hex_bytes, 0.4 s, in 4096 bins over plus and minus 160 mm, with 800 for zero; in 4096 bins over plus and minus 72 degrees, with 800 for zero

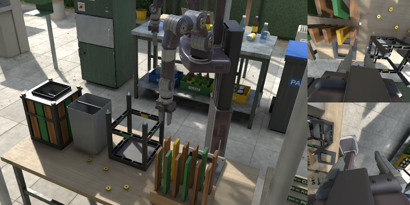R 22 705 2002, 0 100 0, -1 0 100, 94. L 78 887 1291, 1 100 1, -85 0 53, 37. Base. Camera 1323, 1 51 86, 100 -2 0

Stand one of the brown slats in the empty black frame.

7FE7F47FD8008008000008F26989727FC8047659B6800800800
